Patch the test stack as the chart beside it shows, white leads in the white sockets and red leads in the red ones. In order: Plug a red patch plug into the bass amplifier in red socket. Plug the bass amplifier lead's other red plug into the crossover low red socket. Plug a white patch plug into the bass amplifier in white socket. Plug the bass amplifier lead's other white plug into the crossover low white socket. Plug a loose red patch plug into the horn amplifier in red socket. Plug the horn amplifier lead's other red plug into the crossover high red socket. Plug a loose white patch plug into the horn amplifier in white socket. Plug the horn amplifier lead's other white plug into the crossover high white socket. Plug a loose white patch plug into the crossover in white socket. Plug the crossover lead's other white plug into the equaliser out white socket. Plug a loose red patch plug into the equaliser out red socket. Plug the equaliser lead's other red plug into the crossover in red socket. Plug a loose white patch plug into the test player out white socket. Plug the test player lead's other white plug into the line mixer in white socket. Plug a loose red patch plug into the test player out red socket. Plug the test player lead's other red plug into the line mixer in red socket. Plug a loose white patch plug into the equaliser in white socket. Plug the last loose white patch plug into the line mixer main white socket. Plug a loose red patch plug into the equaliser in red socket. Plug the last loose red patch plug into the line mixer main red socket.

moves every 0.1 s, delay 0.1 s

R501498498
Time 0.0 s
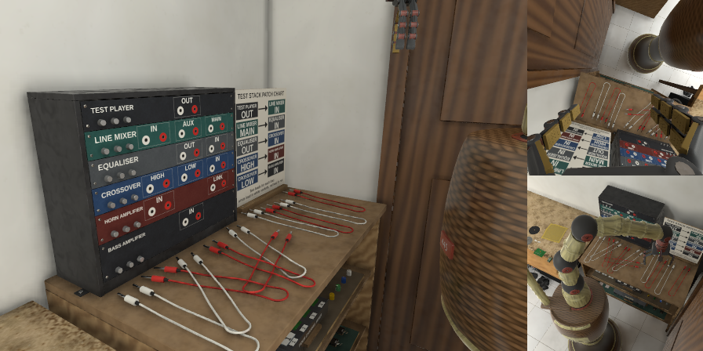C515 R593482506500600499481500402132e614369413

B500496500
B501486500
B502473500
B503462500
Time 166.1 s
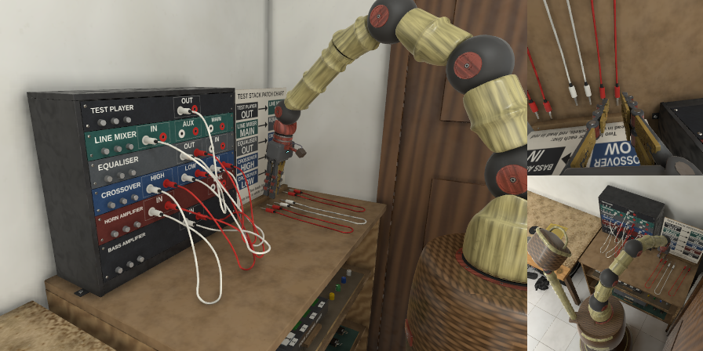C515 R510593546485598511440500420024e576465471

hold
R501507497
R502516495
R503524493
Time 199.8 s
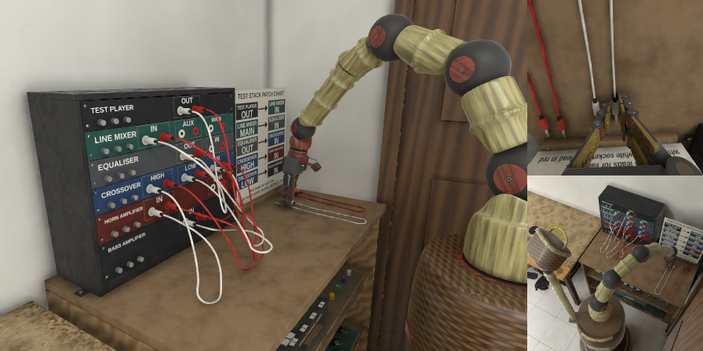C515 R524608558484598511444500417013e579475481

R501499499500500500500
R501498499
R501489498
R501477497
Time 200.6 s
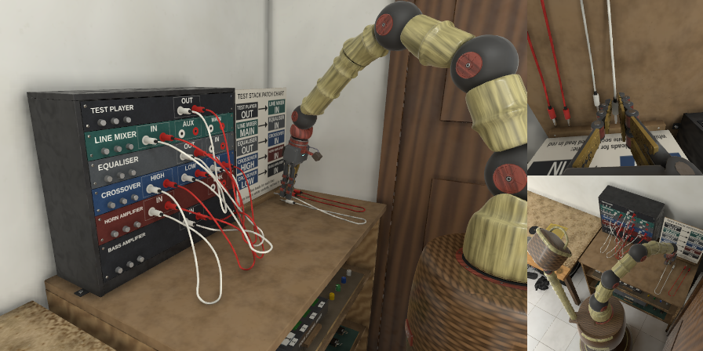C515 R523593554483598510444499417012e583464472

R488454456497499501500
R487457452497499501500
R485459450497499502500
R484461449497499502500
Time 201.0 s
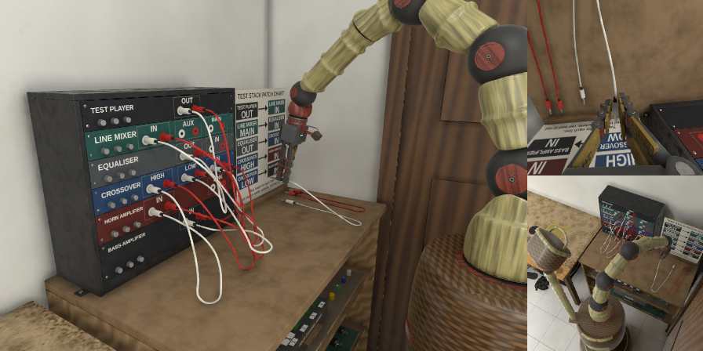C515 R519577539482598508445496417012e586455462

R482463449496499502500
R480465448
R478467448497499501500
R476468448497499502500
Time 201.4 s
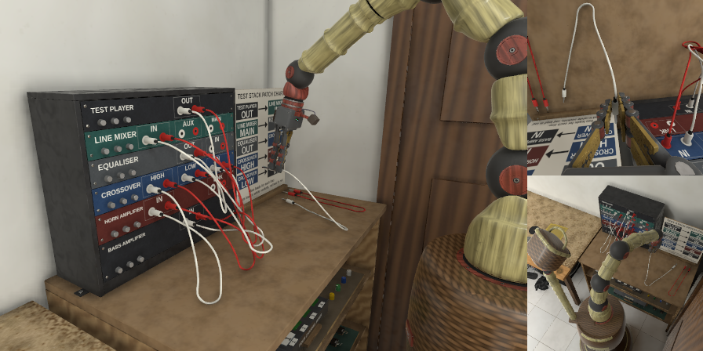C515 R512563519479598504446492416012e590447448

R473469449496499502500
R470470451496499502500
R464473457
R461477465498499501500
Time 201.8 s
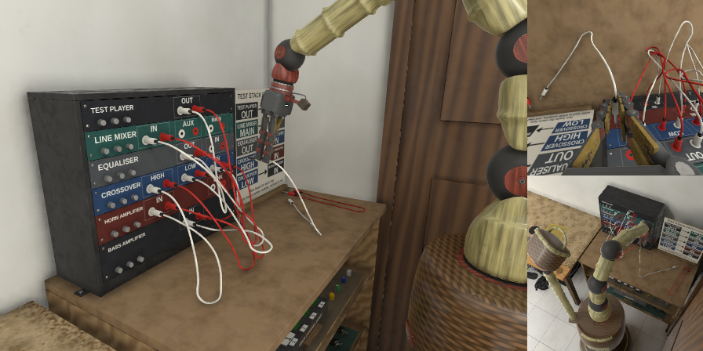C515 R500550497477597500447488416012e591442436

R463484479
R469491492
R478495501
R485497505
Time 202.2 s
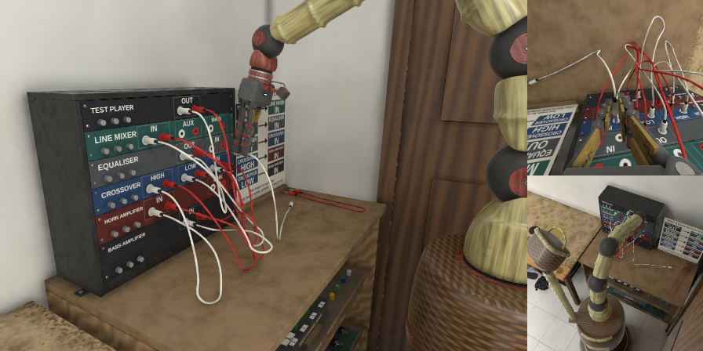C515 R486544490477597499448487416012e584444437

R493498503
hold
hold
hold
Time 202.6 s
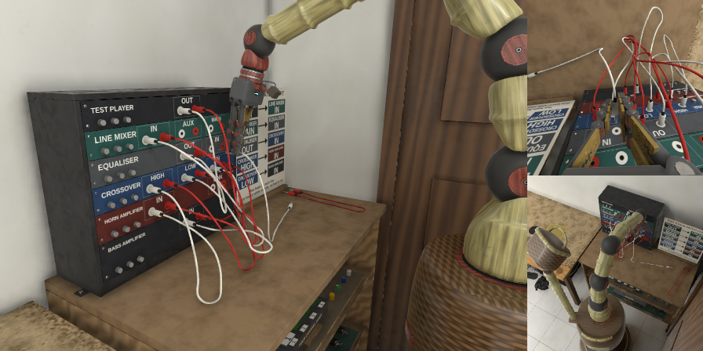C515 R483544492477597499448486416012e583445438

hold
hold
hold
R495498503
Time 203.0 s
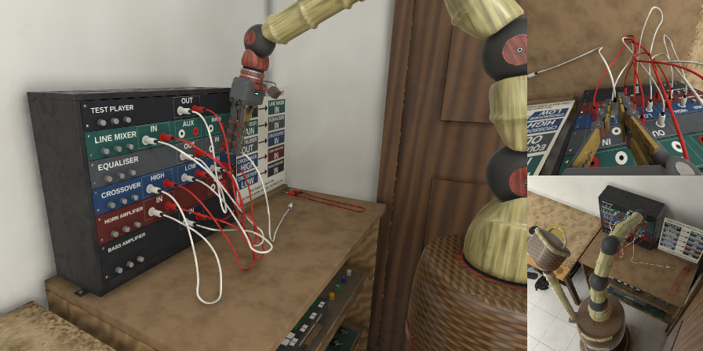C515 R483544491477597499448486416012e583445438

R490497506499500500500
R487497507
R489498507
R492498505
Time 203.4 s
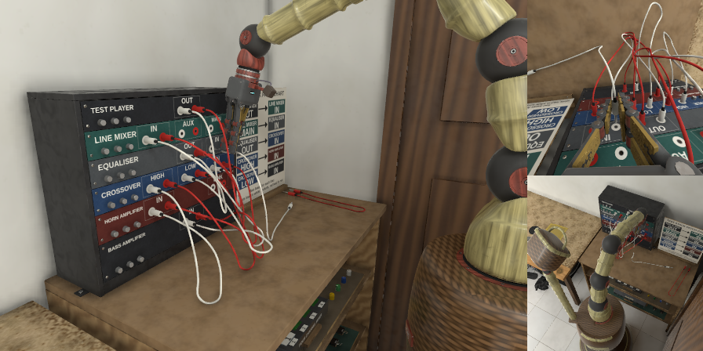C515 R479544494477597498448486416012e580446440

R493498504
R496498502
hold
hold
